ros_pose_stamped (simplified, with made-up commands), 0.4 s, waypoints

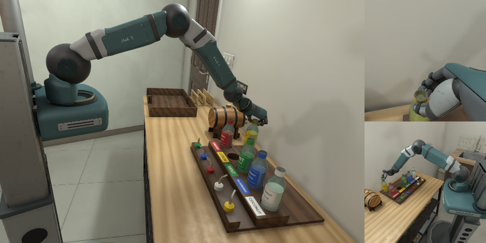R 801 -141 175, 50 38 -78, 59 -80 -1, 21, tips 16 28 124, 24 64 125, 6 64 125. Base. Camera -22 -701 540, 53 75 -39, 83 -55 8
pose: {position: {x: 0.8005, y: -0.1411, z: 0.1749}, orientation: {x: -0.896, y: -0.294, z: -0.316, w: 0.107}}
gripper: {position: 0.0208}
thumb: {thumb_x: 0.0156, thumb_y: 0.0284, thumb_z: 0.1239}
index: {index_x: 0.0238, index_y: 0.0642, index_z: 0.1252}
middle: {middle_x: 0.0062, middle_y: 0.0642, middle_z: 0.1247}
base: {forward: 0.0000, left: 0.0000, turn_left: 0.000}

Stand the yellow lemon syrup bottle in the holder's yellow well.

pose: {position: {x: 0.7967, y: -0.1433, z: 0.1869}, orientation: {x: -0.896, y: -0.294, z: -0.315, w: 0.106}}
gripper: {position: 0.0062}
thumb: {thumb_x: 0.0172, thumb_y: 0.0446, thumb_z: 0.1191}
index: {index_x: 0.0229, index_y: 0.0559, index_z: 0.1225}
middle: {middle_x: 0.0056, middle_y: 0.0565, middle_z: 0.1219}
base: {forward: 0.0000, left: 0.0000, turn_left: -0.001}
